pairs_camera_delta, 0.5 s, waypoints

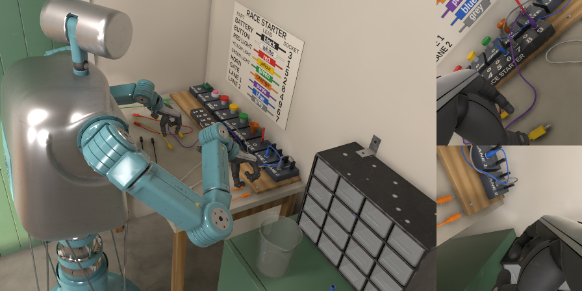R 96 126 1331, 18 95 26, 79 -29 54, 12, tips 18 28 107, 17 66 108, 6 44 75. L -186 -53 1642, -10 80 59, -83 26 -50, 21, tips 15 -23 125, 15 -74 127, 6 -44 75. Base. Camera 994, 9 -81 -58

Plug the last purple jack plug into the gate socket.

R: grip=+1 thumb thumb_x=+0 thumb_y=-1 thumb_z=+0 index index_x=+0 index_y=+0 index_z=+0 | L: position x=+0 y=+0 z=+0 grip=+50 thumb thumb_x=+0 thumb_y=+35 thumb_z=-2 index index_x=+1 index_y=-33 index_z=-4 middle middle_x=+0 middle_y=+0 middle_z=+0
